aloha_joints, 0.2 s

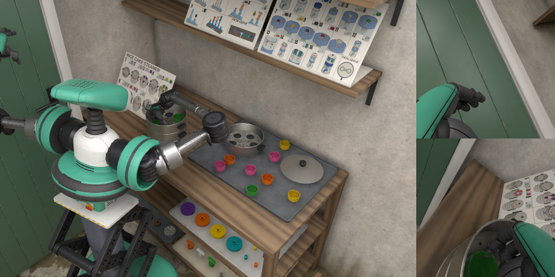R joints 114 35 -101 108 100 -48 3, 457 37 967, -1 -1 -100, 35 94 -2, 26, tips 15 18 124, 15 74 125, 7 45 62, -10 43 56, -22 42 51. L joints 127 108 -16 124 82 -107 36, 149 472 1383, 72 30 -62, -44 -49 -75, 96, tips 15 12 123, 21 -106 124, 4 -106 125, -13 -107 122, -28 -104 102. Torso joints 216. Base. Camera -699 -896 2052, 68 38 -63, 49 -87 0
[2.210, 1.885, -0.286, 2.171, 1.425, -1.875, 0.631, 1.00, 0.015, 0.012, 0.123, 0.021, -0.106, 0.124, 0.004, -0.106, 0.125, -0.013, -0.107, 0.122, -0.028, -0.104, 0.102, 1.995, 0.607, -1.770, 1.886, 1.737, -0.832, 0.048, 0.27, 0.015, 0.018, 0.124, 0.015, 0.074, 0.125, 0.007, 0.045, 0.062, -0.010, 0.043, 0.056, -0.022, 0.042, 0.051, 0.216, 0.000, 0.000, 0.000]

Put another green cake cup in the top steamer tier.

[2.211, 1.886, -0.287, 2.171, 1.425, -1.874, 0.631, 1.00, 0.015, 0.012, 0.123, 0.021, -0.106, 0.124, 0.004, -0.106, 0.125, -0.013, -0.107, 0.122, -0.028, -0.104, 0.102, 1.992, 0.606, -1.771, 1.887, 1.732, -0.829, 0.051, 0.29, 0.015, 0.017, 0.124, 0.015, 0.075, 0.125, 0.007, 0.045, 0.062, -0.010, 0.043, 0.056, -0.021, 0.041, 0.051, 0.216, 0.000, 0.000, 0.000]
